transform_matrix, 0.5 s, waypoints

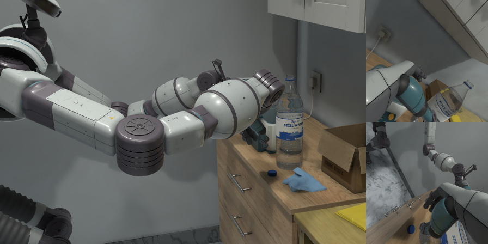R 837 -208 136, 35 13 -93, -34 94 1, 42, tips 21 27 153, 34 89 155, 9 89 155. L 947 -21 216, 25 -92 -30, -96 -26 0, 119, tips 21 12 152, 30 -128 154, 6 -128 155. Camera 333 -1609 699, 17 93 -31, 98 -20 -6
right matrix: -0.874 -0.337 0.350 0.837 -0.309 0.941 0.134 -0.208 -0.375 0.009 -0.927 0.136; gripper: 0.042; thumb: 0.021 0.027 0.153; index: 0.034 0.089 0.155; middle: 0.009 0.089 0.155
left matrix: 0.079 -0.964 0.252 0.947 -0.289 -0.265 -0.920 -0.021 0.954 0.000 -0.300 0.216; gripper: 0.119; thumb: 0.021 0.012 0.152; index: 0.030 -0.128 0.154; middle: 0.006 -0.128 0.155

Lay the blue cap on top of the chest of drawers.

done
